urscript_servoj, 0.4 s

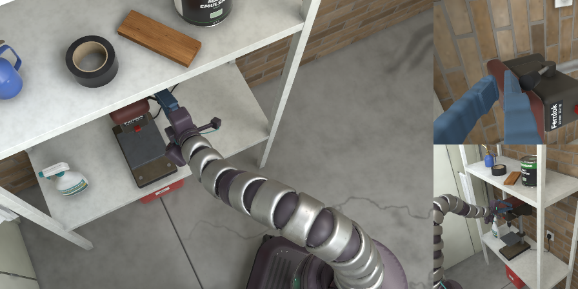R joints 15 9 -5 28 50 -12 -113, 710 -316 1045, 70 -64 -31, -22 21 -95, 12. Torso joints 75. Camera 367 215 2319, 10 -32 -94, -95 -32 1
servoj([0.2696, 0.1647, -0.0946, 0.4879, 0.8675, -0.2095, -1.9685])
rq_move(229)
set_torso([0.075])

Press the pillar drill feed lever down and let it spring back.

servoj([0.1584, 0.1794, -0.0463, 0.5473, 0.7678, -0.2961, -1.8068])
set_torso([0.076])
